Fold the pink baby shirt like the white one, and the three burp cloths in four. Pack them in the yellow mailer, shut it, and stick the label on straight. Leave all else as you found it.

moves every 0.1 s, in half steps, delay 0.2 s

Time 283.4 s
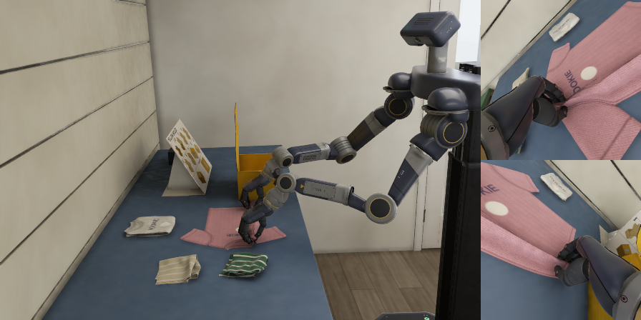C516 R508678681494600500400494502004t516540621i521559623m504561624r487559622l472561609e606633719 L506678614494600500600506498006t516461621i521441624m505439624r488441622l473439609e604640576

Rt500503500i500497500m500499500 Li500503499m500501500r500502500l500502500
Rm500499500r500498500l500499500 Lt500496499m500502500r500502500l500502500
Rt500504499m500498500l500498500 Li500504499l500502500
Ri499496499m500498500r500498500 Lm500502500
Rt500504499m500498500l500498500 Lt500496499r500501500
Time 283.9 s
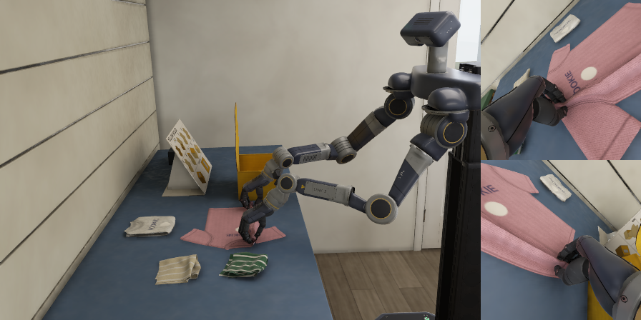C516 R507678681493600500400493503002t516541622i521558624m504559624r487557622l472559609e606634719 L506678614492600500600508498004t516460622i521442624m505441624r488443622l472442609e605641576

Rr500498500 Lt500495499i500504499m500502500l500501500
R503500501i500496499l500499500 Lr500502500
R503498501t500505499m500498500l500499500 L502498499l500501500
Ri500495499 Lt500494498i500505499m500503499l500501500
R502498499r500499500l500499500 Ll500501500
R502494499t500506498i500494498m500498499l500498500 L502496499r500501500l500501500
R502492499m500497499r500498500 L502492499i499506499l500501500
R502488499i500494498 L502486499t500493498r500501500
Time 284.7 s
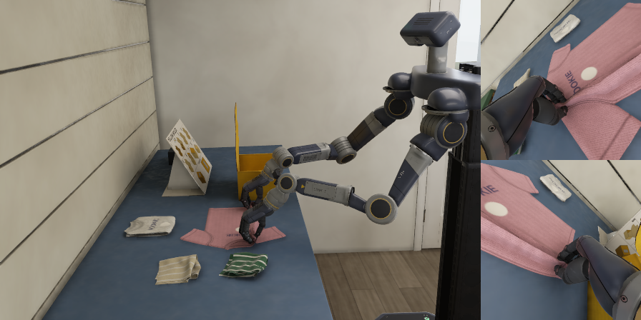C516 R507678681493600500400493503001t516542623i521557625m504557625r487554622l472556609e606634719 L506677614493600500600507498003t516460623i521442625m504442624r487445622l472444609e605641576

R504482501 L504482499i499506498l500501500
R506480500 L506480498m500503500r500502499
R506480500 L506480500i500506498l500501500
R508476499 L508476499t500492497
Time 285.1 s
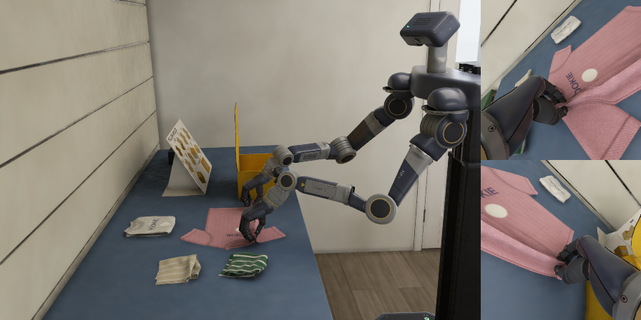C516 R508676681493600500400493502000t516541623i521557625m504556624r487553622l472555609e606633719 L506675614492600500600508498003t516460623i521443625m504443624r487446622l472444609e604640575

R513470500 L513470500m500503499r500501500l500501500
R515464499 L515466499t500491497i500507498
R516464499 L517466500r500501500
R513472500 L513472500
